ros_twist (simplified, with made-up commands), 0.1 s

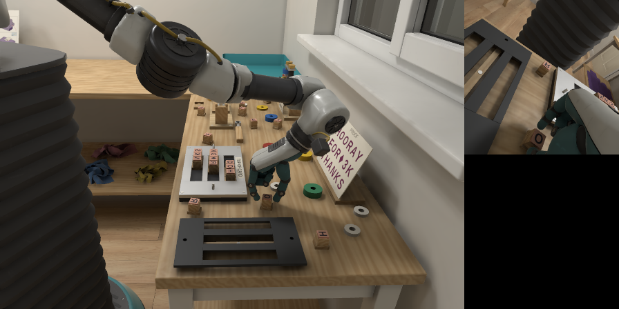R 227 -584 32, 0 0 -100, -37 93 0, 15, tips 15 26 125, 15 68 126, 7 44 74, -10 40 66, -21 39 60. Base. Camera -384 -811 473, 79 41 -46, 47 -88 2

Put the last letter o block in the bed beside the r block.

twist: {linear: {x: 0.000, y: 0.000, z: 0.000}, angular: {x: 0.00, y: 0.00, z: 0.00}}
gripper: {position: 0.007}
thumb: {thumb_x: 0.000, thumb_y: 0.000, thumb_z: 0.000}
index: {index_x: 0.000, index_y: -0.009, index_z: 0.000}
middle: {middle_x: 0.000, middle_y: 0.000, middle_z: 0.000}
ring: {ring_x: 0.000, ring_y: 0.000, ring_z: 0.000}
little: {little_x: 0.000, little_y: 0.000, little_z: 0.000}
cmd_vel: {linear: {x: 0.000, y: 0.000}, angular: {z: 0.00}}
